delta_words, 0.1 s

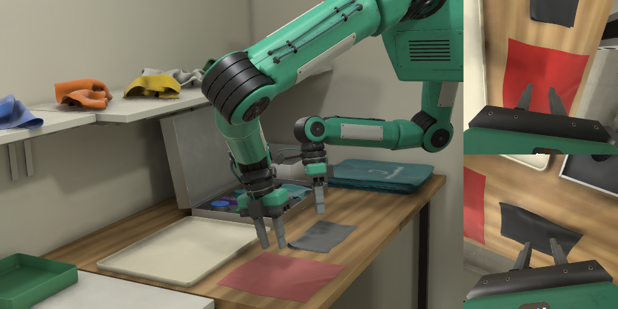R 210 516 1644, 8 98 -20, 1 20 98, 40. L 73 519 1411, 20 98 -4, 83 -19 -52, 34. Base. Camera 585, -1 21 98, 100 4 0

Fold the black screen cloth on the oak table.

R right 1 near 12 tipaway 3 cw 8 L left 8 near 32 tipaway 2 tipleft 3 B500500500
